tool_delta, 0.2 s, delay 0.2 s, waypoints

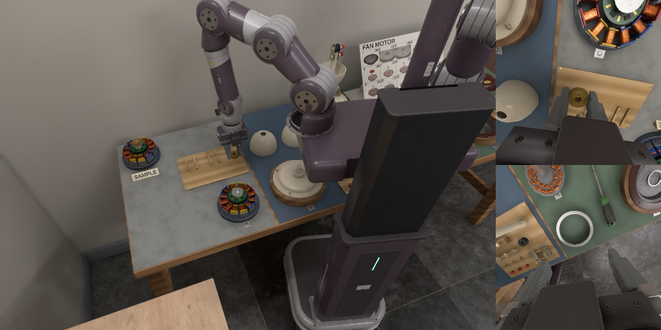R 662 720 954, 0 100 0, 100 0 8, 94. L -75 857 857, -1 100 0, -94 0 -35, 31. Base. Camera 967, -2 73 68, 100 3 0

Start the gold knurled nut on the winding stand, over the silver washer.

R499500500500500500500 L598511491500500424492 B500500500
